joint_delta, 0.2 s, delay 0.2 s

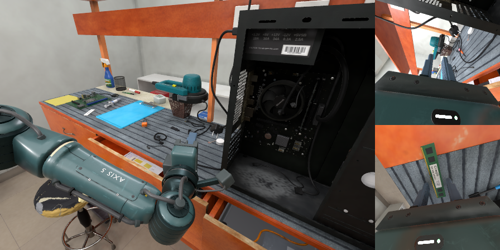R joints 103 68 -118 45 104 -83 -82, 441 -655 962, 0 0 -100, -83 56 0, 42. L joints 98 16 -113 123 -4 -95 -158, 498 -13 1105, 98 -19 2, 2 0 -100, 22. Torso joints 404. Base. Head 0 29. Camera 120 0 1360, 88 0 -48, 0 -100 0

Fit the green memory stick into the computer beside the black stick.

R491500502499503507500500 B500500500
